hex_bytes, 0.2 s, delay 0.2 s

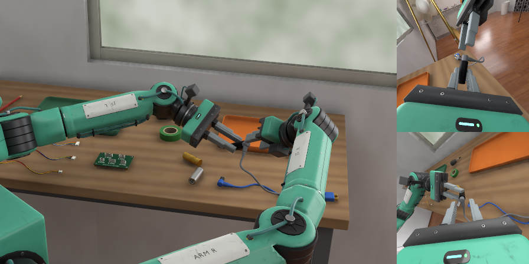R 159 766 1346, -50 55 67, 83 52 19, 32. L 109 802 1397, 85 35 -39, -52 43 -74, 19. Camera 1736, 1 48 87, 100 -3 0

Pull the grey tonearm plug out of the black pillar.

7FE7FA81E800800800B58800800801800800800FF5
